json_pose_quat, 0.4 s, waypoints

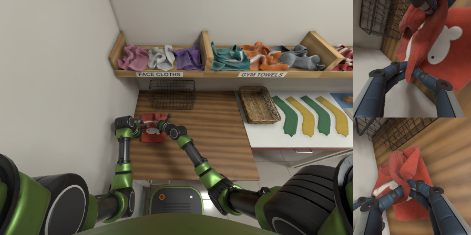R 552 107 883, 52 24 -82, -24 -88 -41, 2, tips 0 -22 142, 12 -2 145, -12 -3 145. L 548 237 883, 69 -3 -72, -70 -27 -66, 2, tips 0 5 142, 12 -13 145, -12 -15 145. Base. Head 0 57. Camera 103 1 1680, 54 0 -84, 0 -100 0
{"right": {"position": [0.552, 0.107, 0.883], "rotation": [0.173, -0.938, 0.172, -0.247], "gripper": 0.002, "thumb": [0.000, -0.022, 0.142], "index": [0.012, -0.002, 0.145], "middle": [-0.012, -0.003, 0.145]}, "left": {"position": [0.548, 0.237, 0.883], "rotation": [0.212, -0.736, 0.566, -0.306], "gripper": 0.002, "thumb": [0.000, 0.005, 0.142], "index": [0.012, -0.013, 0.145], "middle": [-0.012, -0.015, 0.145]}, "base": [0.000, 0.000, 0.000], "head": [0.000, 0.999]}

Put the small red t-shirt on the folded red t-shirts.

{"right": {"position": [0.535, 0.105, 0.863], "rotation": [0.187, -0.931, 0.260, -0.176], "gripper": 0.000, "thumb": [0.000, 0.003, 0.132], "index": [0.012, -0.022, 0.133], "middle": [-0.012, -0.022, 0.133]}, "left": {"position": [0.531, 0.238, 0.863], "rotation": [0.187, -0.743, 0.585, -0.265], "gripper": 0.000, "thumb": [0.000, -0.017, 0.128], "index": [0.012, 0.007, 0.136], "middle": [-0.012, 0.003, 0.137]}, "head": [0.000, 0.998]}
